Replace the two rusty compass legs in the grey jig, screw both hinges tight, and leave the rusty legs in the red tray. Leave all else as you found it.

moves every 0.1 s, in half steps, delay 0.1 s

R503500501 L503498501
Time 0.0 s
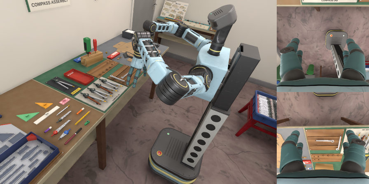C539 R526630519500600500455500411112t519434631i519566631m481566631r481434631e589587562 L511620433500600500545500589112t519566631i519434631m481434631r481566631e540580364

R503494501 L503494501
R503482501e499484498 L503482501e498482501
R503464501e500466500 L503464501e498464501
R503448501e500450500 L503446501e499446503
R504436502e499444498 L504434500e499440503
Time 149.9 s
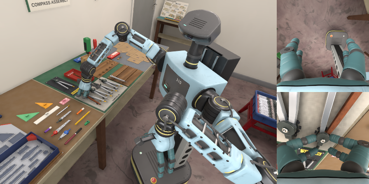C539 R430678454479598502489500401022t519481609i519519609m481519609r481482609e485583501 L529622325499600500460500592112t519566631i519434631m481434631r481566631e593601298

Rt500501499i500497498m500498499r500502499
Rt500503497i500494496m500496497r500504497
R501498502m500495497r500505497
R501496502t500505498i500493497m500495498r500505498
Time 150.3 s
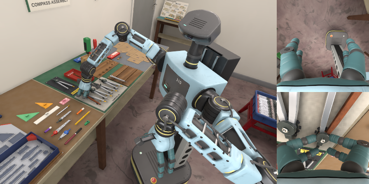C539 R430678454479598502489500401021t519481608i519518608m481516607r481485607e485583501 L529622325499600500460500592112t519566631i519434631m481434631r481566631e593601298

R501492502
R500490500
R502486499
R502482499i500493496
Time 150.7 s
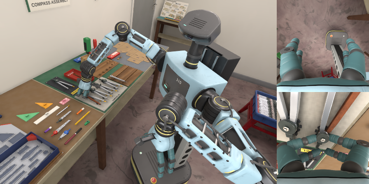C539 R429676454479598502489500401020t519482608i519518609m481512606r481488606e485582501 L529622325499600500460500592112t519566631i519434631m481434631r481566631e593601298

R501478502
R496476505
R493476507
R487480509
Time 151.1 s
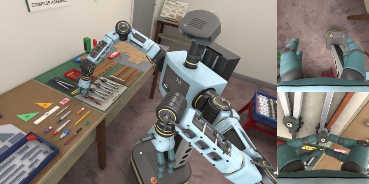C539 R429673455479598502489500401020t519482608i519518609m481512606r481488606e486581502 L529622325499600500460500592112t519566631i519434631m481434631r481566631e593601298

R488486508
R492492505
hold
hold
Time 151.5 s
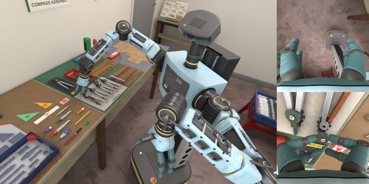C539 R427671455479598502489500401020t519482608i519518609m481512606r481488606e486581502 L529622325499600500460500592112t519566631i519434631m481434631r481566631e593601298

R503498501
hold
R504498502
R506498513
R508496528500502500500
R513494558500506500500
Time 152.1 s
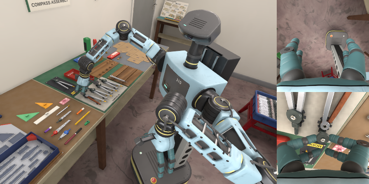C539 R428671457479598502489500401020t519482608i519518609m481512606r481488606e487581504 L529622325499600500460500592112t519566631i519434631m481434631r481566631e593601298

R521490589500510500500
R529490622500512500500
R535492644500514500500
R538496647502514499500
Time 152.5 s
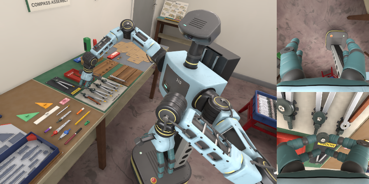C539 R431669475479598503483499401020t519482608i519518609m481512606r481488606e496583518 L529622325499600500460500592112t519566631i519434631m481434631r481566631e593601298

R537498643502512499500
R534502619502508499500e591646594
R529502605502508499500e585688566
R528504591502508499500e574682533
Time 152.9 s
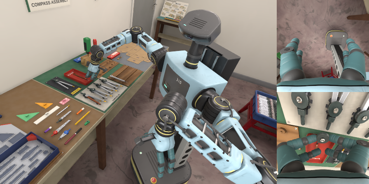C539 R436669496479598503478498402020t519482608i519518609m481512606r481488606e511605535 L529622325499600500460500592112t519566631i519434631m481434631r481566631e592601298

R529502600504512500500
R532500617504514500500
R537498638504514500500e570568505
R541500659502514499500e570552505
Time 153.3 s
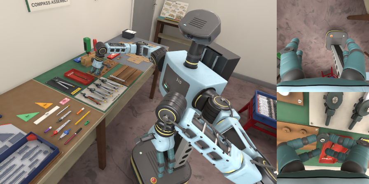C539 R441669514480598505472499404020t519482608i519518609m481512606r481488606e523626537 L529622325499600500460500592112t519566631i519434631m481434631r481566631e593601298

R543500670503514501500e563536505
R544500672504516500500
R543498670504516500500
R543500663503516498500
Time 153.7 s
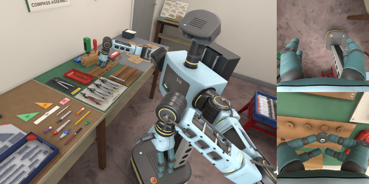C539 R447670542480598506465499407020t519482608i519518609m481512606r481488606e533632537 L529622325499600500460500592112t519566631i519434631m481434631r481566631e592601298

R540500650502514499500
R533508626503514501500
R527514597504510500500
R518518565504508500500
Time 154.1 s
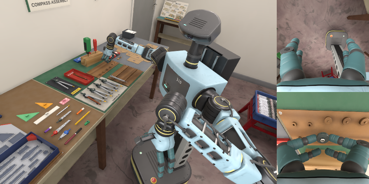C539 R453671564481598507458499409020t519482608i519518609m481512606r481488606e535632538 L529622325499600500460500592112t519566631i519434631m481434631r481566631e592601298

R511514536
R505510516
hold
hold
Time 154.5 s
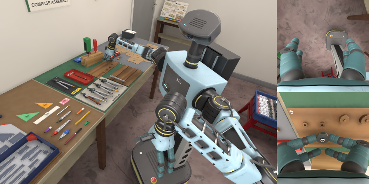C539 R454673569482598509456500410020t519482608i519518609m481512606r481488606e535632538 L529622325499600500460500592112t519566631i519434631m481434631r481566631e592601298

hold
R508500497
R513502494
R518506491
R518512491
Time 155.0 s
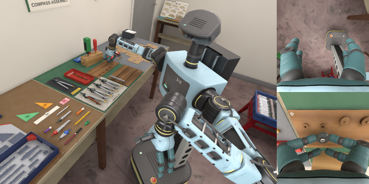C539 R455674568481598509456500410020t519482608i519518609m481512606r481488606e536633537 L529622325499600500460500592112t519566631i519434631m481434631r481566631e592601298

R513514494t500503499i500492495
R509516496
R504516500
R502514499
